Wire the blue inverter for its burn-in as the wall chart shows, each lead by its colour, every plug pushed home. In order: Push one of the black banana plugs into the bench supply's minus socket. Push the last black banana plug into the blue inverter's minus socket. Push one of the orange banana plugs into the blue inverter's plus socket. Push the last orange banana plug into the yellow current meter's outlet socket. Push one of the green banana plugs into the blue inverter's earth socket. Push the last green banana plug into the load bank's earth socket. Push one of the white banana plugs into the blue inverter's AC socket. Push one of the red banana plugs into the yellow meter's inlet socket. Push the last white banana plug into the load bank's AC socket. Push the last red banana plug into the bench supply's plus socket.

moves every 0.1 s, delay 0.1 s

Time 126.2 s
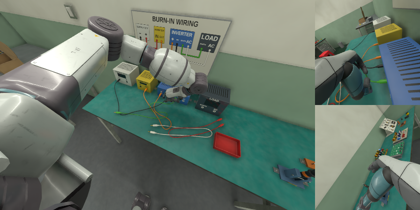C551 R648582227497518598599513500119t521486652i530630654m506630655e541641131 L521639371502599516600500491005t524460633i527423636m509445593e448538360 E526551

L461498493499480501500e471497500
L461498496499480500500e467501499
L460501495499479500500e465503498
L461498497500479500500
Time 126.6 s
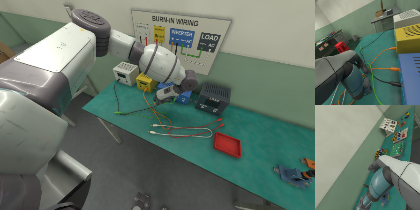C551 R647581227497518598599513500119t521486652i530630654m506630655e541640131 L505637367497599515598500519006t524461633i527423636m509445593e437535360 E526551

L461500495500480501500
L461500495500480501500
L462500496500480500500
L461500496499480500500
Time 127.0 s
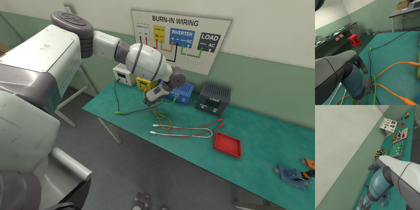C551 R647581227497518598599513500119t521486652i530630654m506630655e541640131 L488637365493599515588500547006t524461633i527423636m509445593e421536358 E526551

L461499496499481501500
L461499496500481501500e463499488
L462499496500480500500e462498486
L461500496500480500500
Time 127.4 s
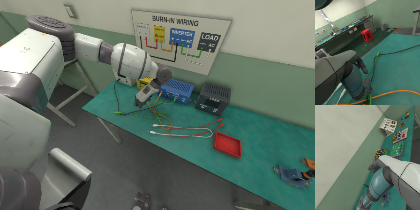C551 R647581227497518598599513500119t521486652i530630654m506630655e542640131 L472637363489599512572500570006t524461633i527423636m509445593e405537353 E526551

L461501496500480500500
L461504495500480501500
L462506495500480501500
L464511495499481500500
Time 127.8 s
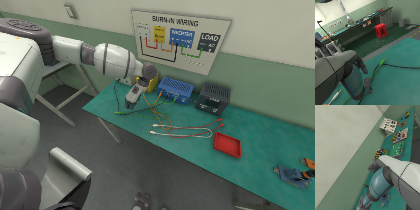C551 R647582227497518598599513500119t521486652i530630654m506630655e541640131 L456638361485599509549499587006t524461633i527423636m509445593e388538346 E526551

L466514495500482500500
L471516495500484500500
L477516496500487500500
L482515497500492500500
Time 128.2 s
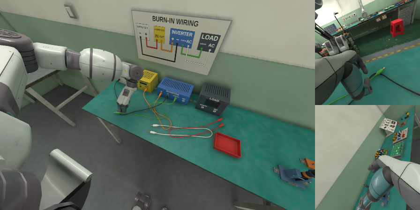C551 R647582227497518598599513500119t521486652i530630654m506630655e541640131 L442643358483599504524500597006t524461633i527423636m509445593e375541337 E526551

L485515497
L491510497
L495505499
hold
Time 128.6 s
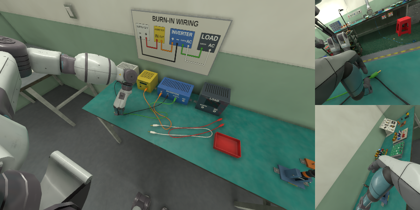C551 R647582227497518598599513500119t521486652i530630654m506630655e541640131 L435649357483599503517500599006t524461633i527423636m509445593e370543334 E526551

hold
hold
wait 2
L497502499500499501500
L493505498500498503500
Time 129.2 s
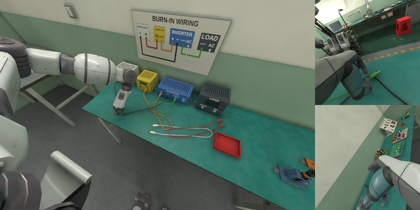C551 R647582227497518598599513500119t521486652i530630654m506630655e541640131 L435649357483599503517500599006t524461633i527423636m509445593e370543334 E526551

L490509498500497504500
L490512498500497504500
L493512499
L496510500500499501500
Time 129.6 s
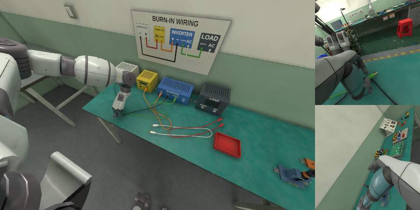C551 R647582227497518598599513500119t521486652i530630654m506630655e541640131 L431652356478598502514501599006t524461633i527423636m509445593e370544334 E526551

L499506500
L500504500
L500502500
hold
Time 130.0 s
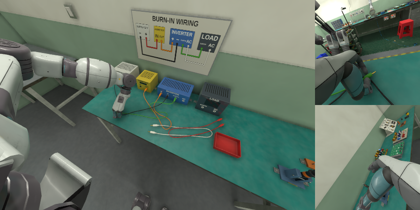C551 R647582227498518598599513500119t521486652i530630654m506630655e541640131 L430655356477597502513501599006t524461633i527423636m509445593e371545334 E526551

hold
hold
Lt500496500i500504500
Lt500495500i501506500
Lt500495500
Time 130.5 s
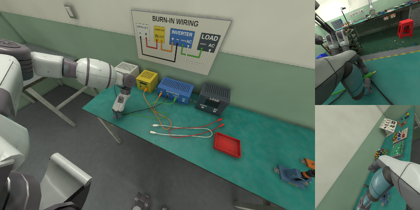C551 R647582227497518598599513500119t521486652i530630654m506630655e541640131 L430656356477597502513501599006t524460633i527424636m509445593e371546334 E526551

Lt499500500i501506500
Lt500498498i500504497
Lt502489494i502511493m500500497
Lt503480489i503517488m500501496
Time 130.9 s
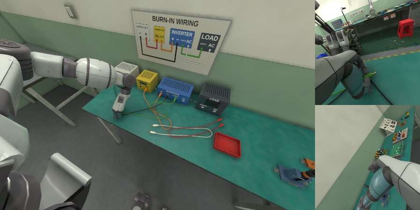C551 R647582227497518598599513500119t521486652i530630654m506630655e541640131 L430656356477597502513501599001t524458633i527429636m509445593e371546334 E526551

Lt504479489i504518489
Lt503479489i503519489m500500496
Lm500500496
Lm500500496
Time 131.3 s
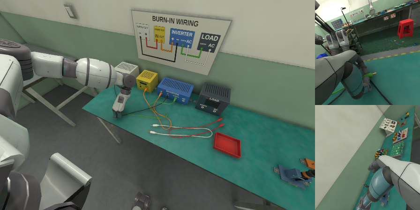C551 R647582227498518598599513500119t521486652i530630654m506630655e541640131 L430656356477597502513501599000t523456632i528430634m509446589e371546334 E526551

Lt505480489m500500496
L501499500
L501496500m500500496
L502491500
